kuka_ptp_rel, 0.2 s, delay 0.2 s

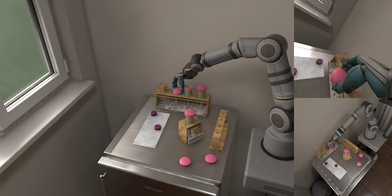R joints 42 19 27 102 -37 27 52, 544 -168 177, 10 9 -99, 76 -64 2, 42, tips 13 11 104, 18 65 105, 3 66 105. Torso joints 574. Base. Camera 177 933 906, 37 -75 -55, -92 -39 -8

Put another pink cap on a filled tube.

PTP_REL {A1 0.43, A2 0.47, A3 -2.77, A4 -0.54, A5 -0.02, A6 0.41, A7 2.82}
GRIP(27.3)
